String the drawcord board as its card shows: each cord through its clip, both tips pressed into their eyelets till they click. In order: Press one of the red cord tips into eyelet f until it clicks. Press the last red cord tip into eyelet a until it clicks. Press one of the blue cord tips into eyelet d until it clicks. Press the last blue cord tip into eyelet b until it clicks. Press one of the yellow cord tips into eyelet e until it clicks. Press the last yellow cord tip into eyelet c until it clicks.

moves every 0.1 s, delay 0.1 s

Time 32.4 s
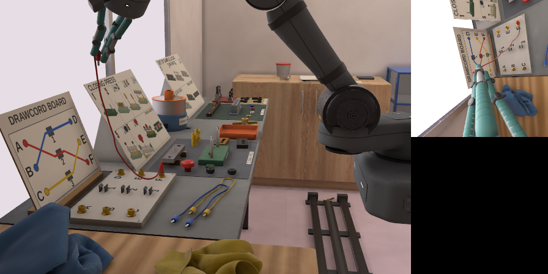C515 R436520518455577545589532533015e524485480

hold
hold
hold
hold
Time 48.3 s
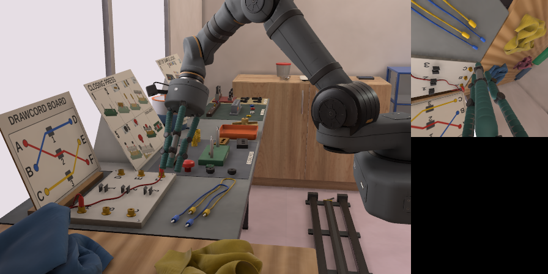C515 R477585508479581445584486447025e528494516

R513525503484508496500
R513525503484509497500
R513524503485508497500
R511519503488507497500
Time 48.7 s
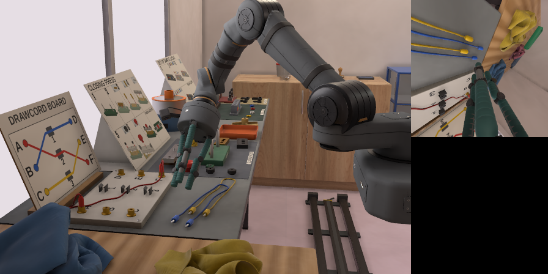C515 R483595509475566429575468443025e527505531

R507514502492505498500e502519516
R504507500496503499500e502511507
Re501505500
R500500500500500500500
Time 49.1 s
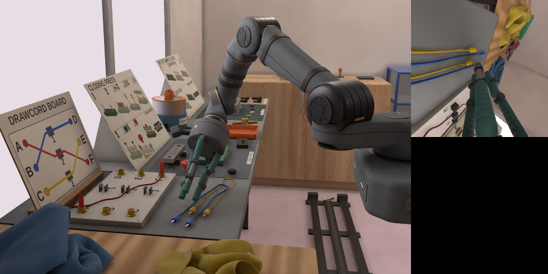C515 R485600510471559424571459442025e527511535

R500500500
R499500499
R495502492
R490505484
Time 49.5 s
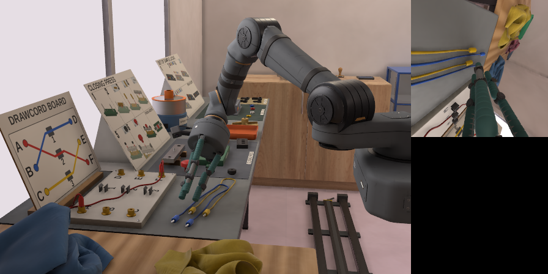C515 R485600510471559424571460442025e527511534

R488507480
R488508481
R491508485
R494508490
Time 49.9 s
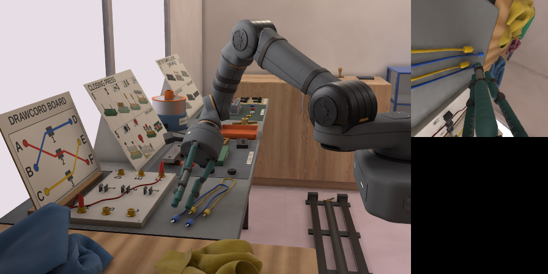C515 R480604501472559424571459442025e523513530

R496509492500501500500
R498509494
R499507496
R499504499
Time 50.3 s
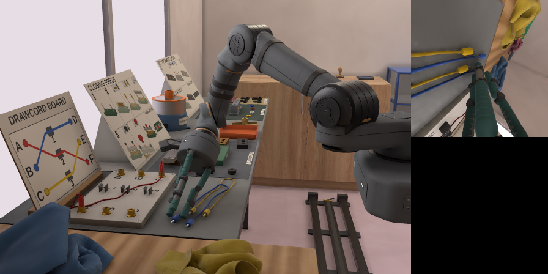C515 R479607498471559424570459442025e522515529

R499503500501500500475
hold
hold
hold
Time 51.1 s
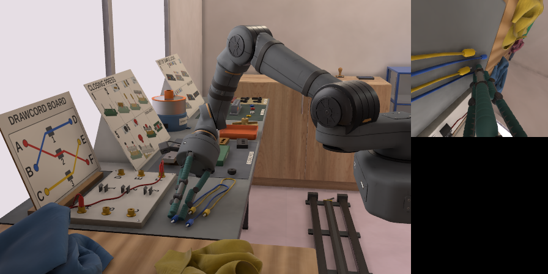C515 R479608498471559425570459441015e522515528

R500489500502498501500
R499478501505497501500
R496474504509495501500
R491477509511494502500
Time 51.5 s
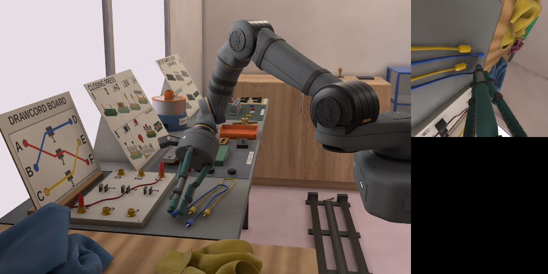C515 R478602499473563427572464441015e523508524

R485482514513492502500
R481484517514491503500
R480484518515491503500
R480484518515492503500
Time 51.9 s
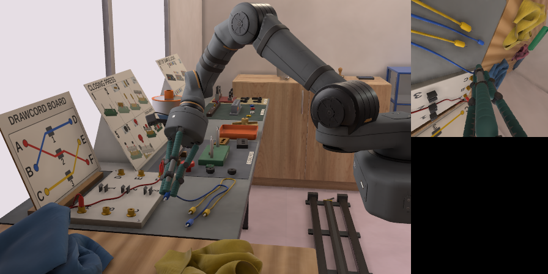C515 R472594505479576438581478445015e521501518

R480484518516492503500
R480484519516492504500
R480484519515492504500
R480484519515491503500
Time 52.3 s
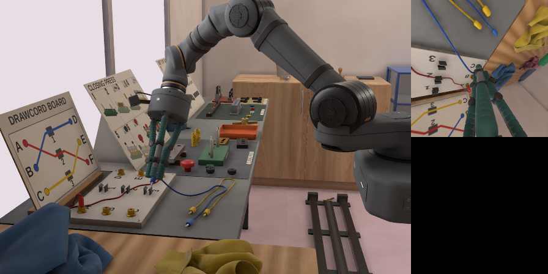C515 R463587513481587455588494453015e519498513

R480484519516491503500
R479484519516492504500
R480483518516492504500
R480483519516491503500
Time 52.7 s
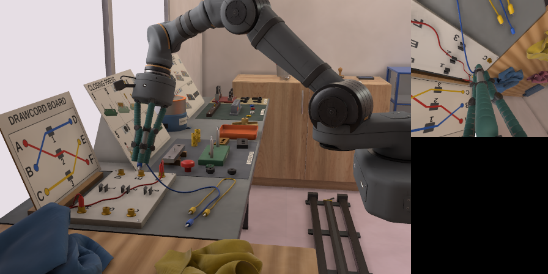C515 R454580521482595474593508465015e517497509

R480484520516491503500
R481487520515492503500
R483490521515492503500
R485492522516491504500
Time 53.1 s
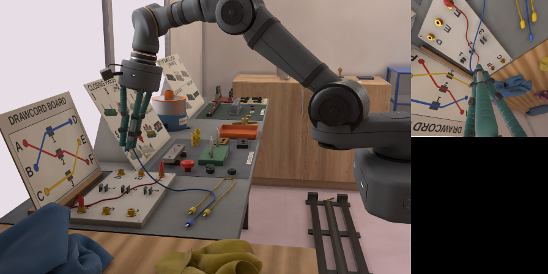C515 R446574529480598494596519481015e513498507

R487496525516491504500
R490500526516491503500
R492504528516491503500
R494508529516492503500
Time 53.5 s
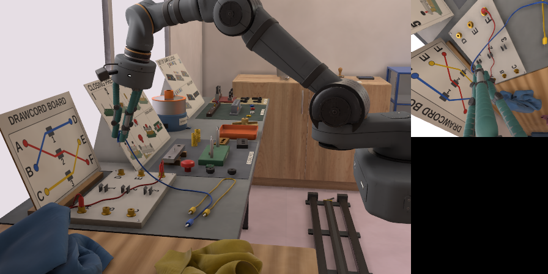C515 R441573540474596513597526500015e513498505

R495509529516492503500
R496510530516491503500
R496510530516491503500
R497511529515492503500
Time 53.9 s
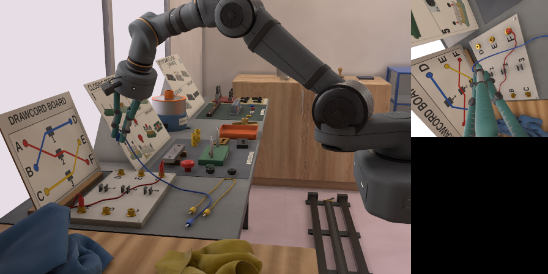C515 R438577553467589531594528519015e514499504

R497517524512494503500e501514498
R498524519509495502500e499518500
R500528513e497517503
R501530508502499501500e496514505
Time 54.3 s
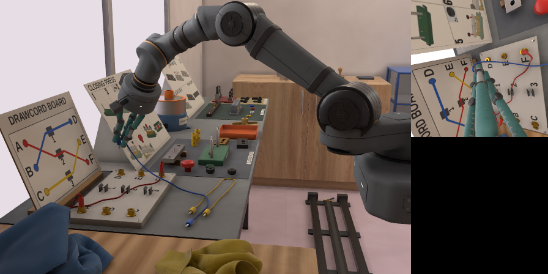C515 R437585563461582542591527532015e514505504

R501528505e496515504
R501523504e497515503
R501513501e498507502
hold
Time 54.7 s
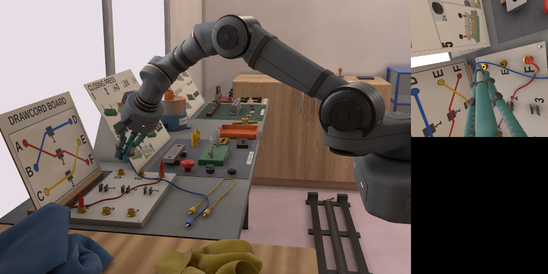C515 R437596565460581542590528532015e512511506

hold
R500500500
R500501500
R500503500500500501500
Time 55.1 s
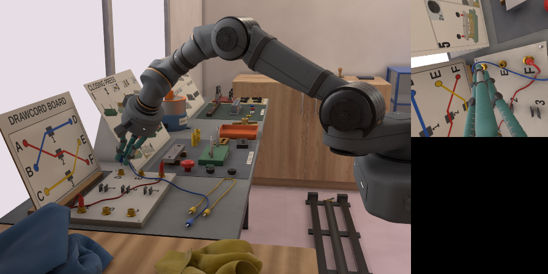C515 R437596565460581542590528532015e512510506

R500505500499500503500
R499507500
R500507500
R500507500
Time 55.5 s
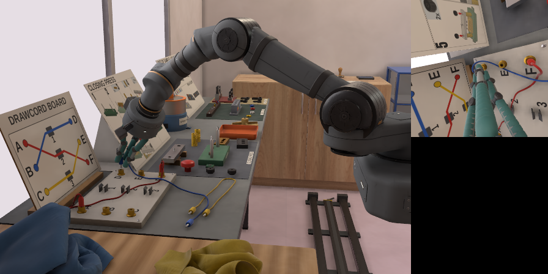C515 R437598565458581541590530532015e513512506

R500507500
R500507500
R500509500
R501511499
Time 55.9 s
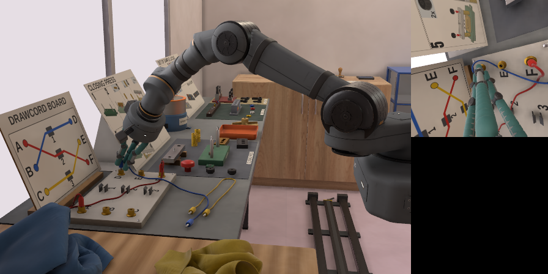C515 R437600565457580542590531532015e512513506

R501512499
R501513499
R501514499
R501515499
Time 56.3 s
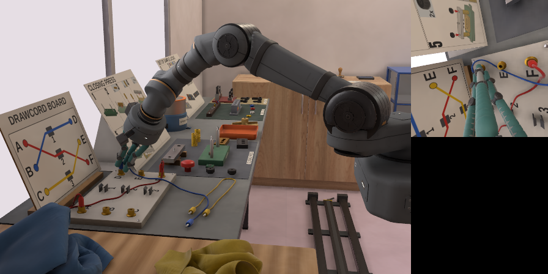C515 R437601565456579543589531533015e513514506

R501515499
R502515498
hold
R502516498
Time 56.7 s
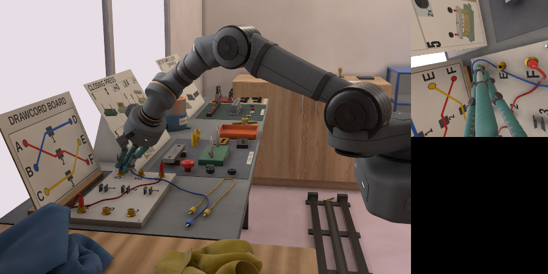C515 R437602565456579543589532533015e513515505

hold
hold
R502510498
R502505498
R502501498
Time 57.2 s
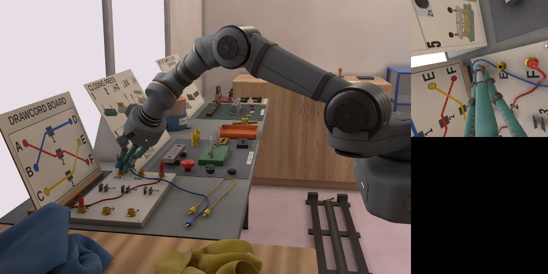C515 R437602565456579542589531533015e513514506

R502497498
hold
hold
R502496498500500500510
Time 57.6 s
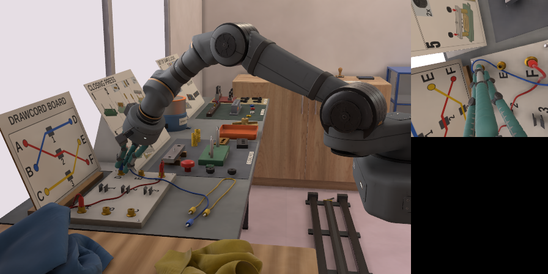C515 R437602565458581541590530532015e512513506

R503494497
R504492496
R504492496
R504490496
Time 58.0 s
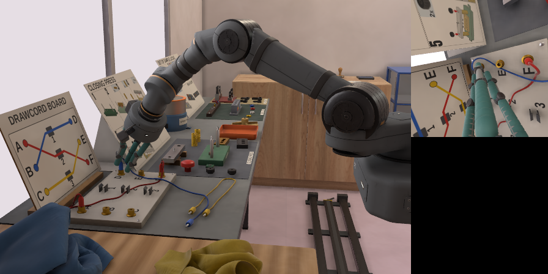C515 R439599564458580542590531532025e514511505

R505487495
R503490497
hold
hold
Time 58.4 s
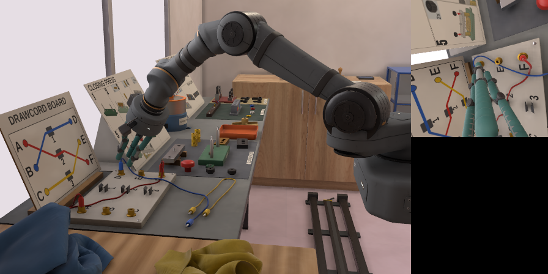C515 R440595562458581541590530532025e515508503

hold
hold
R505488496496503499500
R510477491491506498500
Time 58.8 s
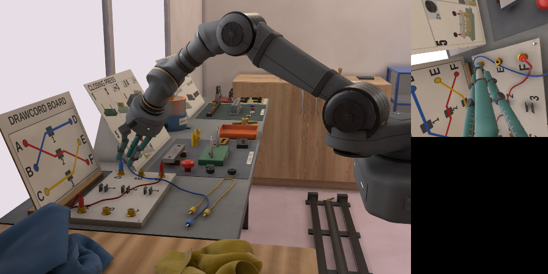C515 R441594562459582541590530530025e516506504

R515469485487507498500
R518468481485508497500
R519475478483508496500
R520485477483509496500
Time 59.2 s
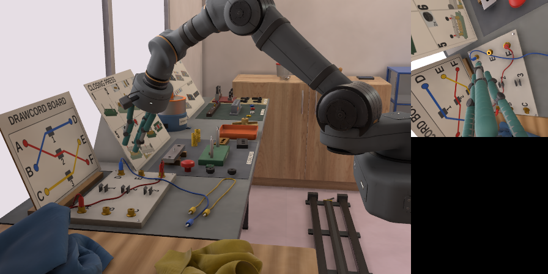C515 R448581554466590527594531513025e520495504

R521494477483509497500
R522498476482509497500
R523500477482509496500
R522501477483509496500
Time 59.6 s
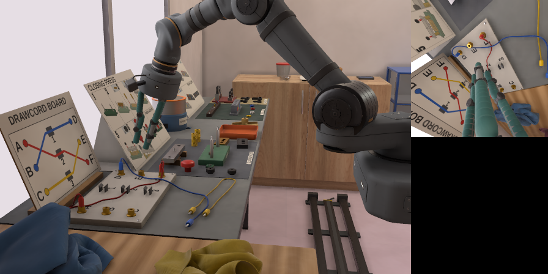C515 R457579545473596508596527493025e524491506

R522501476483509496500
R522500476482509496500
R522499477482509496500
R522500477483509496500
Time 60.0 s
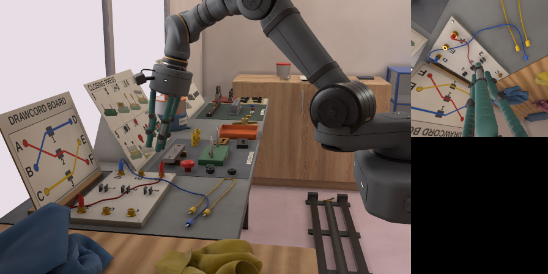C515 R466578535478597487595518474025e527489509

R522500476483509496500
R521499476483509497500
R521500477483509497500
R521501477483509496500
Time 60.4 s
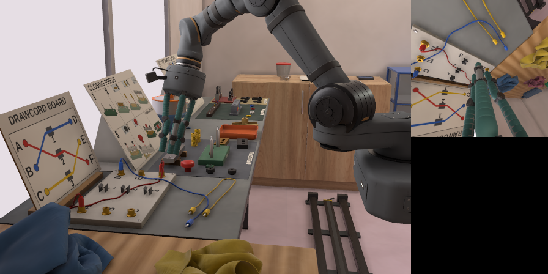C515 R476578524479592467591505458025e531487512

R520504478483509496500
R519509479483509496500
R518516481483508496500
R516521482483508497500
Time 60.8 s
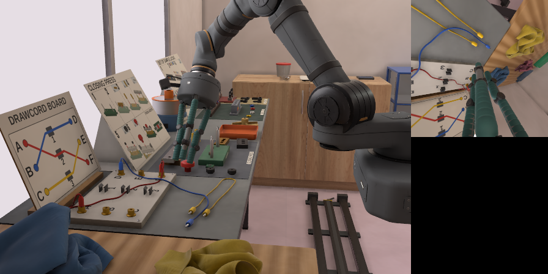C515 R484582515479582448584488447025e533489517

R515525483483509497500
R514528484483509496500
R514528484484509496500e498526523
R513527485485508497500
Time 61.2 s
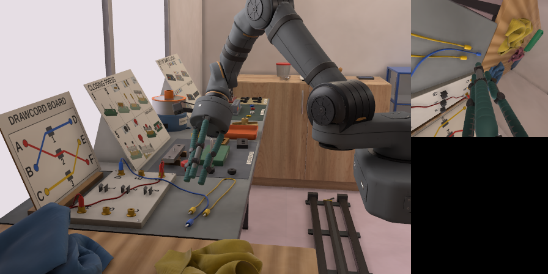C515 R490593508474568432575470441025e532498527

R511521487488506498500
R508515492492505498500
R505508496496503498500
hold
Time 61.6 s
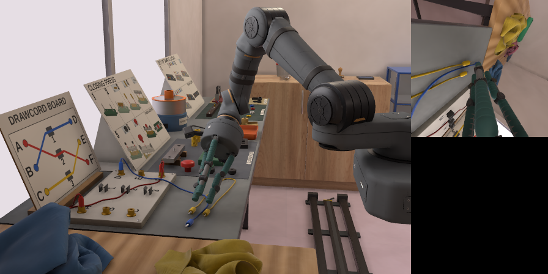C515 R494600504470559425570459441025e532506534

hold
hold
R495503492
R489506484500500501500
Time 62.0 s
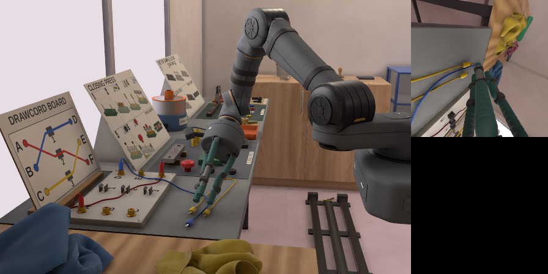C515 R493601503471559425569459441025e531506533

R487507480
R488508482
R492508486
R495509490
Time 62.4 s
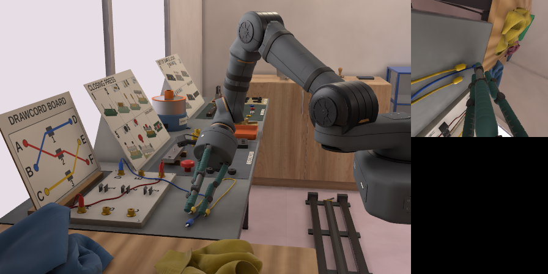C515 R488604495470559425570460441025e527508529

R496509492
R497509494
R498507496
R499504499
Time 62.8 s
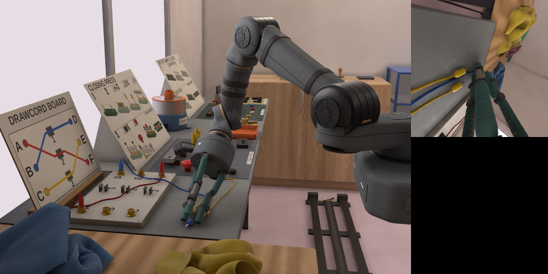C515 R487607493470559425570460441025e525511528

hold
R499503499500500500500
R499503499500500500490
R499503499500500500490
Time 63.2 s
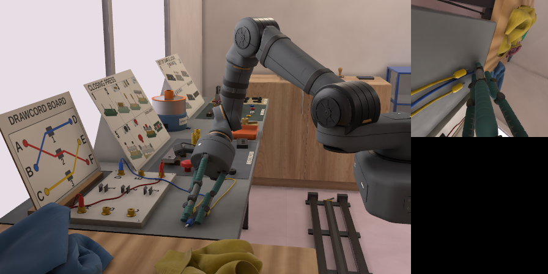C515 R487607493470558425569459441023e525511528

R499503499501500501477
hold
R499501500500500500500
R499501500
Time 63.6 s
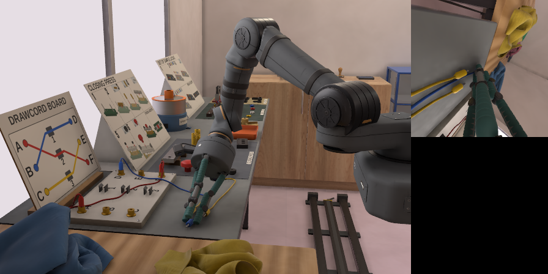C515 R487608493470559425570460441015e525511528

hold
hold
R499496500502500501500
R499492501503499501500
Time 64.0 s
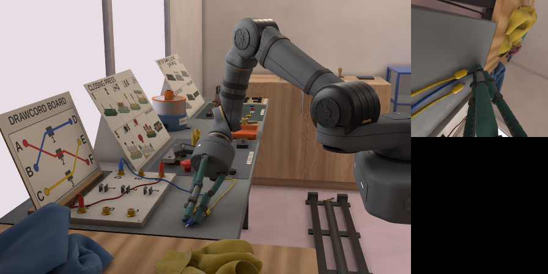C515 R487607493470559425570460441015e525510528

R500487502504497501500
R500483503506496501500
R498479504508495501500
R498476504510494502500
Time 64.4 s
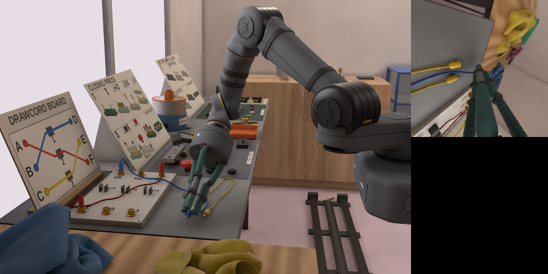C515 R487600494473565429574467441015e527502522

R497473505512493502500
R497470507513492502500
R497469508514492503500
R497471508515491503500
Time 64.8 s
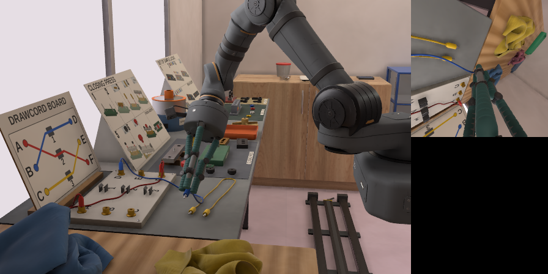C515 R486588497477577441581482444015e532489510

R496472509516491503500
R495471509516491503500
R496471509515491503500
R496471509515491503500
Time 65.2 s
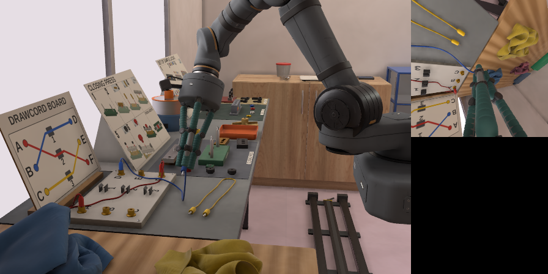C515 R484575501480589458589498454015e538481498

R496472509516491503500
R496472509516491503500
R496471509516491503500
R496471509515492503500
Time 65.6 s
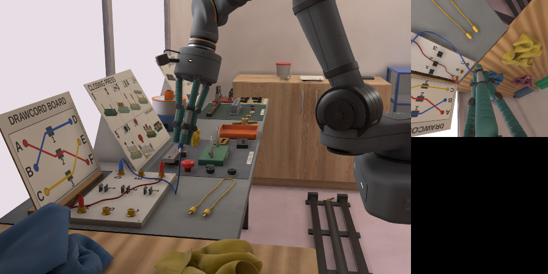C515 R482563505479595478594513467015e545476489

R496471509515491503500
R496471509516491503500
R495470509516491503500
R495470509516491503500
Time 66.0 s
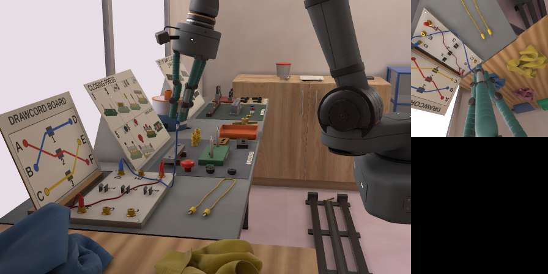C515 R480550509476597498596523484015e550474482

R495471509516491503500
R496471509516492503500
R496470509516492503500
R495470509516492503500
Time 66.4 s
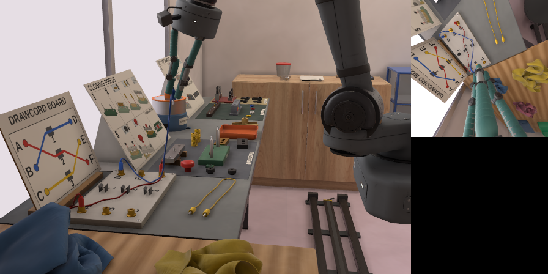C515 R479537513471594517596529503015e554473477

R493470508516491503500
R491471506515491503500
R486474503513493503500
R480478500512494502500
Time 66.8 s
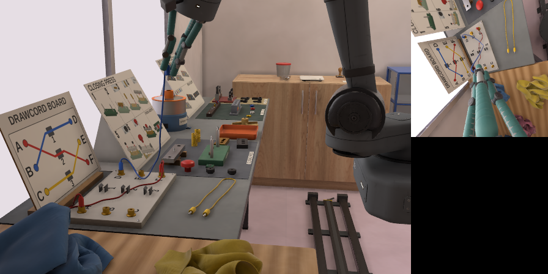C515 R474524515463587533593531522015e557472473

R473482497510495502500
R467485495508496502500
R461488495507497503500
R456492496506497504500
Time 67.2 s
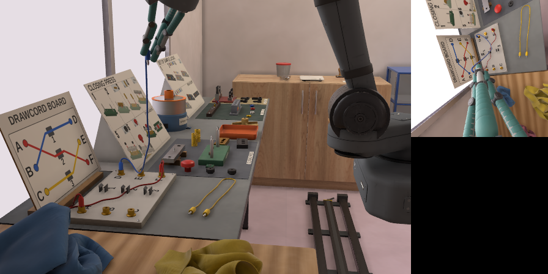C515 R461518514459581542590530531015e547475473

R453497498505498504500
R452500501504499505500
R455501505504499505500
R461501507504498505500
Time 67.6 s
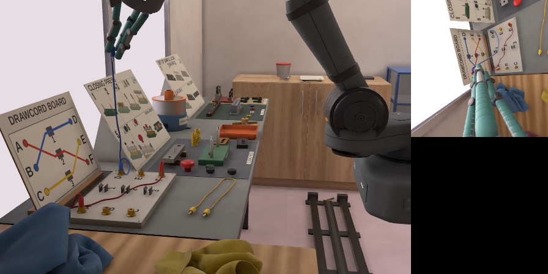C515 R441517513454576546588532534015e530482475

R469501508504498505500
R475501509504499505500
R482502509503499504500
R488502508502499503500
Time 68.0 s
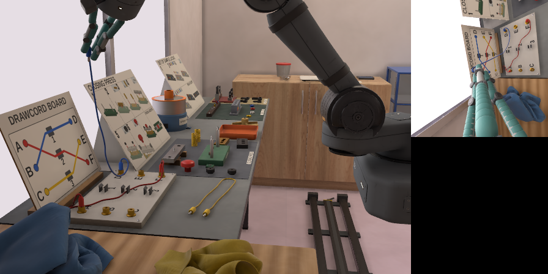C515 R430518517449571549586535538015e523487476

R494500505
hold
hold
hold
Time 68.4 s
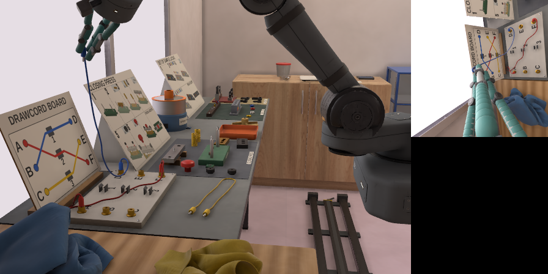C515 R428518518448569550585536539015e522487477

hold
hold
hold
R500503500
R499505499500501500500
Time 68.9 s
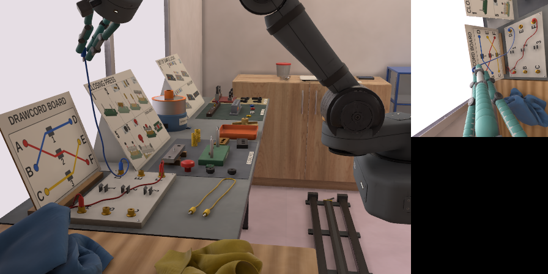C515 R428518518448569550585536539015e522487476

R498508498500501499500e494507496
R497511496499501498500e492508496
R496516494498501498500e493507497
R496520492498502498500e493506497
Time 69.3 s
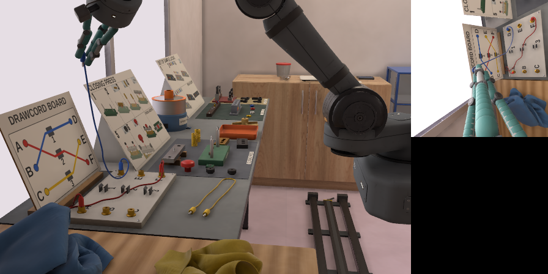C515 R427522517450571550586535537015e520490475

R496523490497501497500
R496525488496500496500
R497527487496500496500
R498529486496500496500
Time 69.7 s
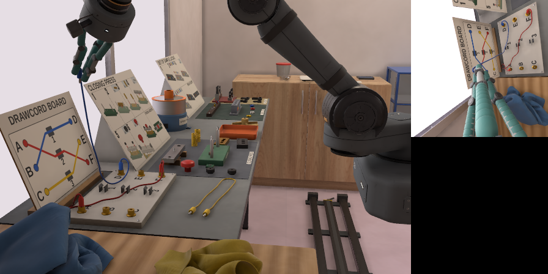C515 R426533512454576547588532534015e516493474

R499531485496500497500
R502532486497500498500
R509531490498500498500
R516529493
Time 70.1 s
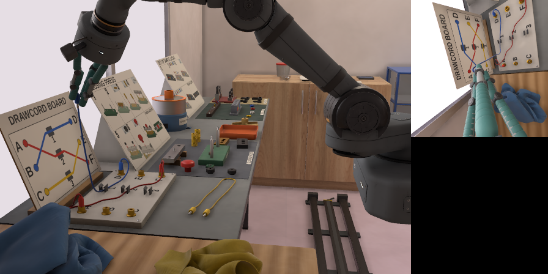C515 R426546506458580543590530532015e517494471

R524528498499500499500
R531527502499500499500
R536528506
R537529509
